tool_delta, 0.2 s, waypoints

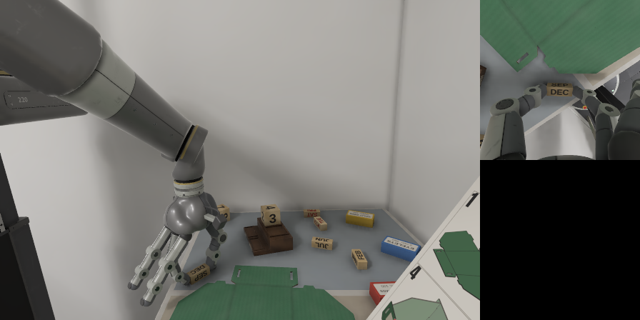R -117 364 516, -1 100 -1, -74 -2 -67, 45, tips 0 -35 176, 30 126 156, 0 33 179, -30 126 156. Base. Camera 392, -2 24 97, 100 6 0

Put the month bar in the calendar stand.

R501486486499499491485t500511498i500500500m500488497r500500500 B500500500
